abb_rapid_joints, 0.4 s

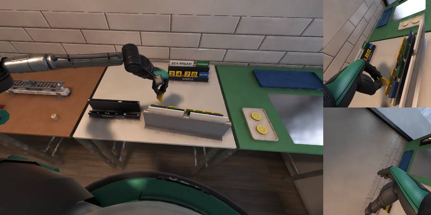R joints 0 42 64 139 -97 77 -78, 336 -362 605, 66 75 6, 75 -63 -20, 96, tips 15 -12 123, 21 106 124, 4 106 125, -13 107 122, -28 104 102. L joints 76 58 -90 114 59 -51 32, 459 131 190, -2 3 -100, -84 54 3, 1, tips 15 -37 124, 24 -52 126, 6 -54 125, -10 -41 57, -22 -42 51. Torso joints 441. Base. Head 15 53. Camera 72 20 612, 58 16 -80, 26 -97 0
T_ROB_R: MoveAbsJ [0.3,42.1,63.6,139.3,-97.3,77.1,-77.9], vmax, fine, tool0;
T_ROB_R: g_MoveTo 96.0;
T_ROB_R: Set_thumb [14.9,-12.0,123.1];
T_ROB_R: Set_index [21.1,105.6,124.2];
T_ROB_R: Set_middle [3.9,106.3,125.3];
T_ROB_R: Set_ring [-12.5,106.7,121.6];
T_ROB_R: Set_little [-28.1,104.4,102.2];
T_ROB_L: MoveAbsJ [75.7,57.7,-90.3,114.5,58.9,-51.2,32.5], vmax, fine, tool0;
T_ROB_L: g_MoveTo 1.0;
T_ROB_L: Set_thumb [15.2,-36.9,123.7];
T_ROB_L: Set_index [23.9,-52.2,125.6];
T_ROB_L: Set_middle [5.9,-53.6,124.9];
T_ROB_L: Set_ring [-10.3,-41.4,56.8];
T_ROB_L: Set_little [-21.9,-41.5,51.4];
Set_torso [440.9];
Set_base [0.0,0.0,0.0];
Set_head [15.1,53.1];

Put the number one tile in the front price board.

T_ROB_R: MoveAbsJ [0.3,42.3,63.5,139.2,-97.4,77.1,-77.8], vmax, fine, tool0;
T_ROB_L: MoveAbsJ [74.5,69.6,-88.2,106.8,100.9,-48.1,-35.7], vmax, fine, tool0;
T_ROB_L: g_MoveTo 0.0;
T_ROB_L: Set_thumb [16.2,-44.4,121.8];
T_ROB_L: Set_index [22.5,-47.0,123.7];
T_ROB_L: Set_middle [6.2,-50.6,123.3];
T_ROB_L: Set_ring [-10.6,-41.6,56.7];
T_ROB_L: Set_little [-21.4,-41.1,51.6];
Set_base [0.1,0.0,0.0];
Set_head [15.0,53.0];
